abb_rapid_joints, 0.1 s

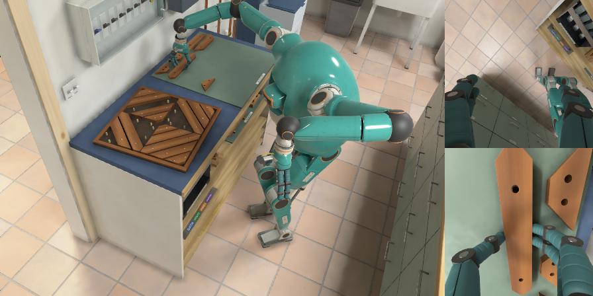R joints 47 93 -46 77 97 -71 38, 434 -596 26, 0 -2 -100, 76 -65 1, 40, tips 0 -29 145, 12 27 147, -12 28 147. L joints 73 129 -52 130 -63 77 -65, 301 415 224, 0 -1 -100, 0 -100 1, 126, tips 0 75 145, 12 -74 147, -12 -74 147. Torso joints 434. Base. Camera 750 1151 1209, -23 -66 -71, -96 26 6
T_ROB_R: MoveAbsJ [46.9,92.6,-46.1,76.8,97.1,-70.6,37.9], vmax, fine, tool0;
T_ROB_R: g_MoveTo 39.7;
T_ROB_R: Set_thumb [0.0,-29.3,145.4];
T_ROB_R: Set_index [11.5,27.5,146.7];
T_ROB_R: Set_middle [-11.5,27.6,146.6];
T_ROB_L: MoveAbsJ [72.6,129.0,-52.0,130.3,-62.7,77.3,-64.5], vmax, fine, tool0;
T_ROB_L: g_MoveTo 126.1;
T_ROB_L: Set_thumb [0.0,75.1,145.4];
T_ROB_L: Set_index [11.5,-74.0,146.6];
T_ROB_L: Set_middle [-11.5,-74.0,146.6];
Set_torso [433.8];
Set_base [0.0,0.0,0.0];

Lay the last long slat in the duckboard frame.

T_ROB_R: MoveAbsJ [47.2,93.2,-45.9,77.4,97.3,-71.1,38.2], vmax, fine, tool0;
T_ROB_R: g_MoveTo 23.8;
T_ROB_R: Set_thumb [0.0,-9.3,138.9];
T_ROB_R: Set_index [11.5,13.1,142.9];
T_ROB_R: Set_middle [-11.5,13.1,142.8];
T_ROB_L: MoveAbsJ [72.6,129.1,-52.0,130.3,-62.7,77.3,-64.6], vmax, fine, tool0;
Set_base [0.1,0.1,0.0];
